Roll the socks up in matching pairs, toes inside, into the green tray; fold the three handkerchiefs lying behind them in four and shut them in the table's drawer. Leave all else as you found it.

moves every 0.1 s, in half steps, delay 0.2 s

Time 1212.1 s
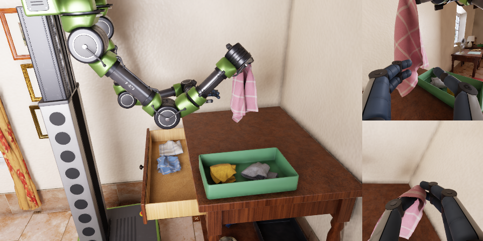C526 R568577551559514580571444458000t500496645i512503647m488503647e478609493 L533626567575491435436515425043t500531645i512470647m488470647e418630600

R497498504500492500500 L502512484485504508500
L500510486487504506500
hold
hold
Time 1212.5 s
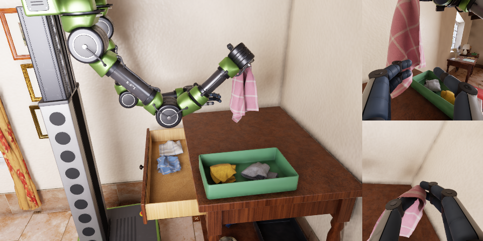C526 R568577552555514582573444461000t500496645i512503647m488503647e480608493 L534628563574488434433503426043t500531645i512470647m488470647e419630600

R498498500
hold
hold
hold
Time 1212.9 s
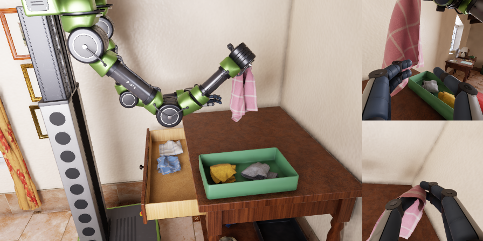C526 R568577552554514583573444462000t500496645i512503647m488503647e480607493 L535629562573487433433500426043t500531645i512470647m488470647e420630600

hold
hold
hold
hold
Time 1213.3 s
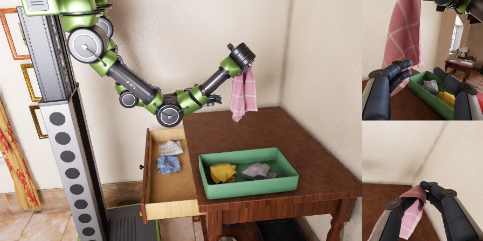C526 R568577552554514583573444462000t500496645i512503647m488503647e480607493 L535629562573487433433500426043t500531645i512470647m488470647e420630600

hold
hold
hold
L504498499
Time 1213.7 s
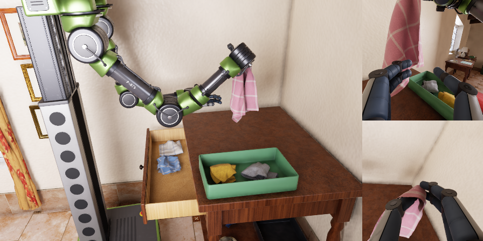C526 R568577552554514583573444462000t500496645i512503647m488503647e480607493 L535629562573487433433500426043t500531645i512470647m488470647e420630600

L509498497i500501500m500501500
L517498495498502498500
L522498491
L526498490498504498500t500499501
L526498488498504498500t500500501i500501500
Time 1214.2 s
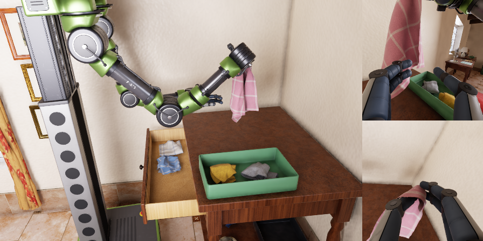C526 R568577552554514583573444462000t500496645i512503647m488503647e480607493 L536629562573486433432500426043t500531645i512471647m488471647e421629600

L526498486498504498500t500496499i500504499m500503499
L525498484t500499500i500501500m500501500
L523498483499502496500
L521498483498502498500
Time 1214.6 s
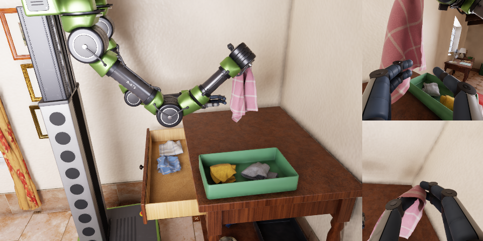C526 R569577552554514583573444462000t500496645i512503647m488503647e480607493 L541629560571484432431500428039t500529645i512473646m488472646e427628600

L521498483498502498500
L521498481t500499500i500501500
L519498479i500501500m500501500
L518500476
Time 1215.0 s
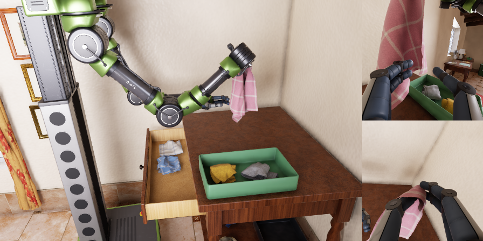C526 R568577552554514583573444462000t500496645i512503647m488503647e480607493 L545629557570483431430500429040t500529646i512472647m488472646e431627600

L516500474
L514500474
L510500471
L507500471
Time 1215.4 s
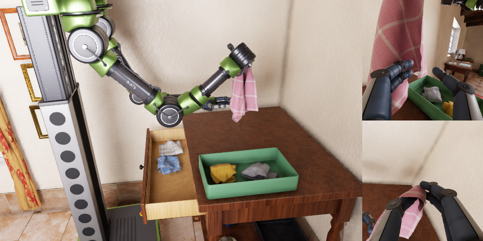C526 R568577552554514583573444462000t500496645i512503647m488503647e480607493 L548629553570483431430500429039t500529646i512473647m488472646e435625599

L505498470
L503498470
L503498470
L502500472
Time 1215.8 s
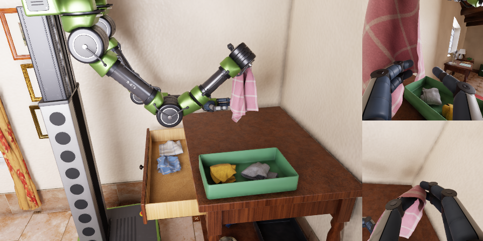C526 R568577552554514583573444462000t500496645i512503647m488503647e480607493 L549629549570483431430500429039t500529646i512473647m488473646e437625598

L502500474
L499500478
L500498486
hold
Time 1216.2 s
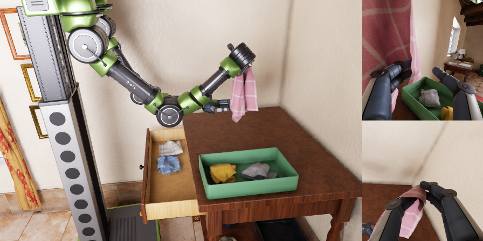C526 R568577552554514583573444462000t500496645i512503647m488503647e480607493 L550629544570483431430500429039t500529646i512473647m488473646e437624597

hold
hold
L497498504t500497500i500502500m500503500
L499500506t500494498i500505499m500504499
L501500508t500497500i500503500m500503500
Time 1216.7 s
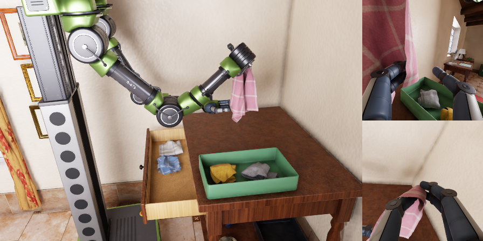C526 R568577552554514583573444462000t500496645i512503647m488503647e480607493 L550629543570483431430500429038t500529646i512473647m488473646e438624596

L500500510t500496499i500503499m500502499
L500498510t500488497i500509498m500510498
L500498510t500496500i500504500m500504500
L502500510t500498501i500503501
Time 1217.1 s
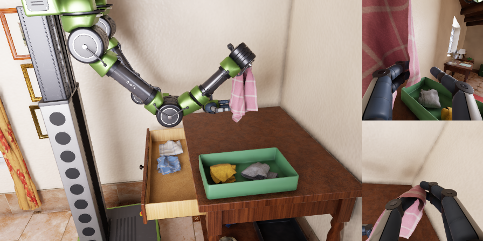C526 R568577552554514583573444462000t500496645i512503647m488503647e480607493 L551629544570483431430500429030t500523645i512477646m488476646e438624596

L502500510t500500502i500502501m500502501
L502500510t500498501i500503501m500503501
L503498509t500496500i500504500m500507500
L503498507t500496500i500505500m500504500
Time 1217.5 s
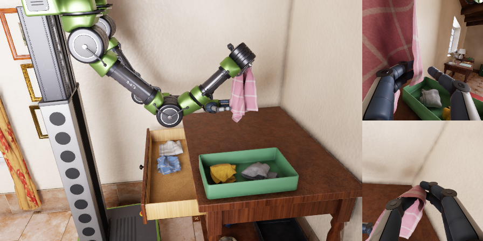C526 R568577552554514583573444462000t500496645i512503647m488503647e480607493 L551630546570483431430500429020t500519645i512482646m488481646e439624597

L503498507t500496500i500505500m500505500
L503498507t500496500i500505500m500504500
L503498507t500496500i500505500m500504500
Lt500496500i500505500m500504500
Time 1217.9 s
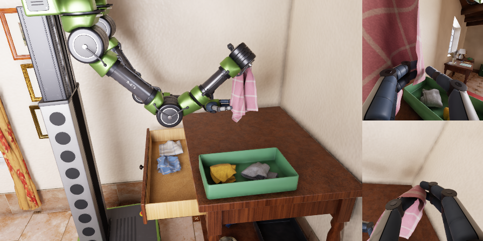C526 R568577552554514583573444462000t500496645i512503647m488503647e480607493 L552630547570483431430500429010t500514645i512487647m488487646e440623597

Lt500496500i500505500m500504500
Lt500496500i500505500m500504500
Lt500496500i500505500m500504500
Lt500496500i500505500m500504500
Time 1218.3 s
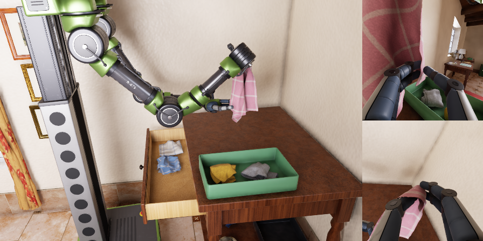C526 R569577552554514583573444462000t500496645i512503647m488503647e480607493 L553630548570483431430500429000t500509645i512493647m488491646e440623598

L498498500t500495500i500505500m500505500
Lt500495500m500505500
Lt500496500m500506500
Lt500486493i500513494m500510495
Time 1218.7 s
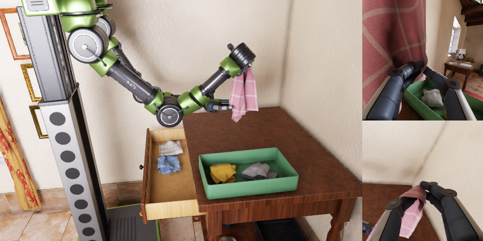C526 R568577552554514583573444462000t500496645i512503647m488503647e480607493 L553630548570483431430500429000t500507646i512495648m488494647e440623598

Lt500474484i500522488m500520489
Lt500466476i500529482m500527483
hold
Lt500469478
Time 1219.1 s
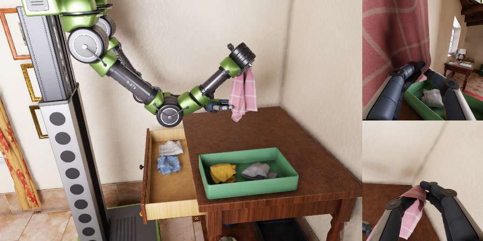C526 R568577552554514583573444462000t500496645i512503647m488503647e480607493 L553630548570483431430500429000t500505646i512497648m488496647e440623598

Li500527484m500526485
hold
hold
hold
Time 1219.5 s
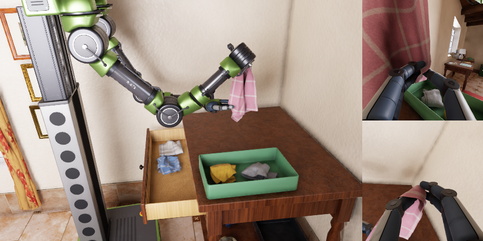C526 R568577552554514583573444462000t500496645i512503647m488503647e480607493 L553630548570483431430500429000t500504645i512497647m488496647e440623598

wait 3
R498500502499498496500 L493496503
R499500504497496493500 L489496504501498504500
R499502506494494489500 L483494507503494507500
R499504506492492487500 L478492509504492511500
R499504508490490484500 L472490512506492513500
R501506508489490482500 L469488516506490515500
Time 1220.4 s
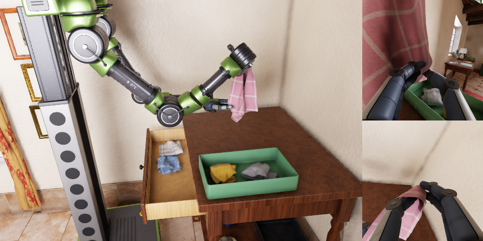C526 R569577552552514584572440465000t500496645i512503647m488503647e480607493 L551629548572485432431499428000t500504645i512497647m488496647e439624598

R501508506487490480500 L465488517505488517500
R501512506487488478500 L465488519505488517500
R501512504485488478500 L463488519507488517500
R499512504485488478500i500474484 L463488519507488517500
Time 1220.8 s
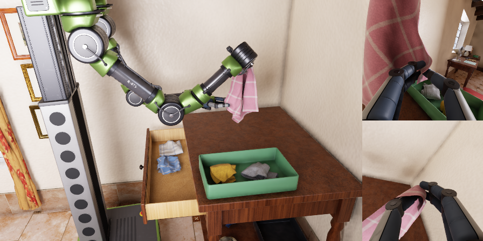C526 R569578554549514586568432472000t500496645i512503647m488503647e481606494 L547628551576493436435496424000t500504645i512497647m488497647e431627598

R499512504485488478500 L463488519507488519500
R498514502488488476500 L463488519507488519500
R498514502488488476500 L465486519507488519500
R498514500488488476500 L465488517507488519500
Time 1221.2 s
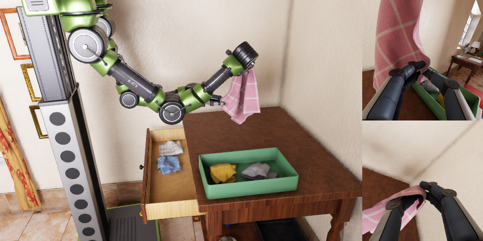C526 R569581554545515588560422482000t500496645i512503647m488503647e482605494 L542627554580504440441493420000t500504645i512497647m488497647e422629598

R496514499485488478500 L465488515507488519500
R496514499485488478500 L465486515507488517500
R494516501485488478500 L464488513507488517500
R494516501485488478500 L464486513507488519500
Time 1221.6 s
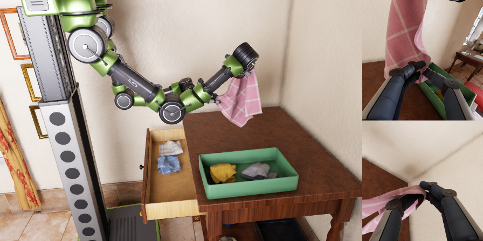C526 R569583554541515590551414491000t500496645i512503647m488503647e482605495 L537625556583515446447490416000t500504645i512497647m488497647e415631598

R494518501487488478500 L464488511507488519500
R494518501485488478500 L466486509507486519500t500470479
R494518501485488478500 L467488507509486520500
R494520501483488479500 L467488505509486520500
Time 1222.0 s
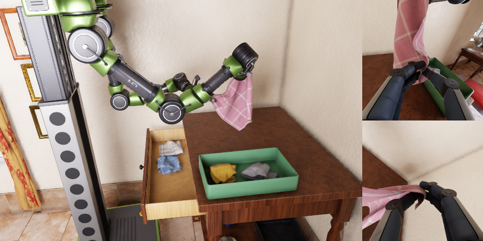C526 R569586555537517591541409501000t500496645i512502647m488503647e482605495 L532624558584525452454489412000t500504645i512497647m488498646e409632597

R493522503480488483500 L465490503509488520500
R493524503478490485500 L465490503507488519500
R491526503476490484500 L465492503507488519500
R491528503476490484500 L463494502509486522500
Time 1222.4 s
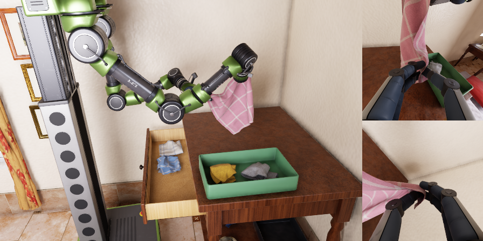C526 R568589555533522592530405512000t500496645i512502647m488503647e482606496 L527623559584536460461489409000t500503645i512497647m488498646e405632597

R490532502476490484500 L464496500509486522500
R489534504476488484500 L464496500509486522500
R487536504476488484500 L464496499507486519500
R487536504478488485500 L464498499507486519500
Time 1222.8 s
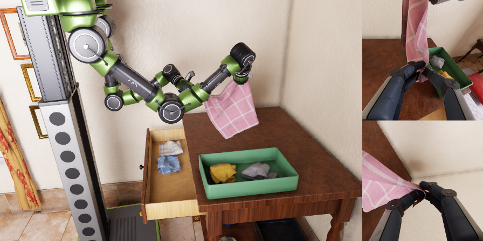C526 R567594555530531590521406525000t500496645i512502647m488503647e481606498 L521622560582547468469489406000t500503645i512497647m488498646e402632597

R488538502478490486500 L466498499509486520500
R488538502478490486500 L466498497509488522500
R486536502476490484500 L468498497509488522500
R486536502476490484500 L468496495507488521500
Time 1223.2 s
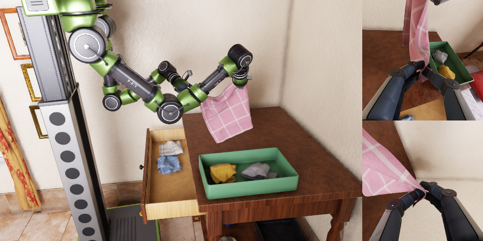C526 R565601556527539588512408537000t500496645i512502647m488503647e480607499 L516622560579557476477490403000t500503645i512497647m488498646e400632597

R486534502476490484500 L469498493509486522500
R483534504478490485500 L469496493507486519500
R483532504478488486500 L471496492507486519500
R484532502476488488500 L471494492507488517500
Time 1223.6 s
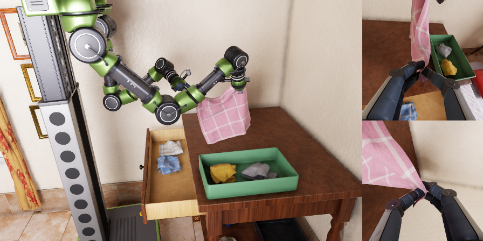C526 R563607556526548584503413549000t500496645i512502647m488503647e477609501 L511622559573567484485492401000t500503645i512497648m488498646e401632597

R484530502475488490500 L473494490507488517500
R484530502475488490500 L474494488507490517500
R483528504475488490500 L474496486507490517500
R483528504475486490500 L474496486507490517500
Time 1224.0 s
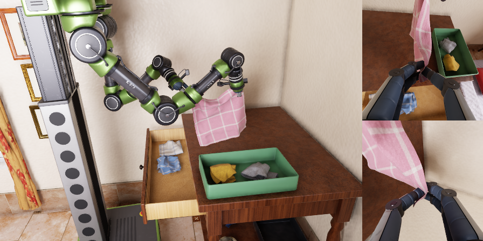C526 R561612556524556579494420559000t500496645i512502647m488503647e475610503 L507622558567574491492495400000t500503645i512497648m488499646e402632596

R481526505475486490500 L474494484505488517500m500523486
R481526503477488490500 L474494484505488517500
R483522504479488491500 L478494485506490515500
R485520504481490491500 L480496485506492513500
